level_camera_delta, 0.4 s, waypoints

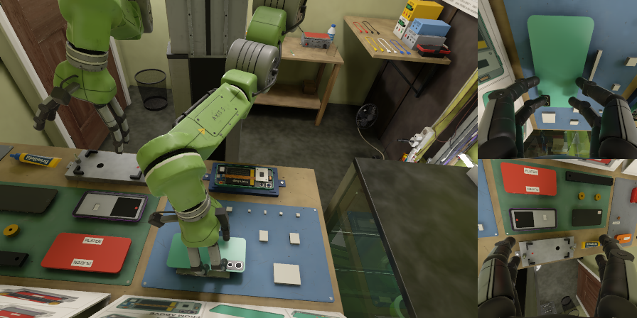R -291 348 404, -32 94 -10, -95 -31 5, 126, tips 18 -74 147, 18 74 147, -18 74 147, -18 -74 147. L -13 505 237, 25 97 -2, 5 1 100, 55, tips 19 35 147, 18 -36 147, -18 -26 146, -18 27 146. Base. Camera 550, 5 71 70, 100 -7 0

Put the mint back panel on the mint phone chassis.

R500500500500500500500t500500500i500500500m500500500r500500500 L526487571500500500485t500497499i500505499m500498500r500503500 B500500500
